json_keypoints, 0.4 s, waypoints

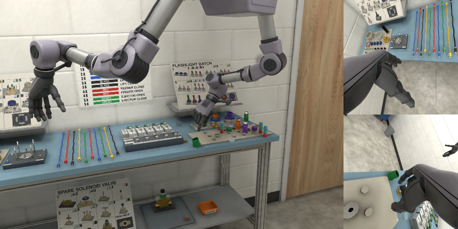R 287 -209 940, 32 2 -95, -6 100 0, 37, tips 15 11 124, 24 81 126, 5 44 74, -11 40 66, -27 38 59. L 491 451 1141, -37 -5 -93, -93 -7 37, 96, tips 15 12 123, 26 -105 124, 5 -106 125, -16 -106 122, -40 -102 103. Base. Camera -441 945 1402, 60 -75 -28, -79 -61 -3
{"right": {"points": [248.4, -211.2, 1054.1, 288.5, -236.9, 940.3, 284.9, -180.4, 940.4], "thumb": [14.5, 10.7, 124.3], "index": [23.6, 81.0, 125.5], "middle": [5.0, 43.7, 74.0], "ring": [-11.3, 39.7, 66.0], "little": [-27.0, 37.6, 59.2]}, "left": {"points": [535.3, 456.7, 1252.9, 437.6, 446.8, 1162.8, 545.0, 455.4, 1120.0], "thumb": [15.0, 12.0, 123.1], "index": [25.9, -105.4, 124.4], "middle": [5.0, -106.2, 125.3], "ring": [-16.1, -106.3, 121.7], "little": [-39.7, -102.0, 103.2]}, "base": [0.0, 0.0, 0.000]}

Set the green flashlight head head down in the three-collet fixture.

{"right": {"points": [226.4, -151.5, 1039.0, 283.6, -150.9, 929.8, 254.7, -102.4, 929.5], "thumb": [14.6, 10.8, 124.4], "index": [23.7, 80.9, 125.5], "middle": [5.0, 43.7, 73.4], "ring": [-11.3, 39.7, 66.1], "little": [-27.2, 38.0, 59.2]}, "left": {"points": [535.4, 456.8, 1253.0, 437.7, 446.8, 1162.9, 545.2, 455.4, 1120.0]}, "base": [0.0, 0.1, 0.000]}
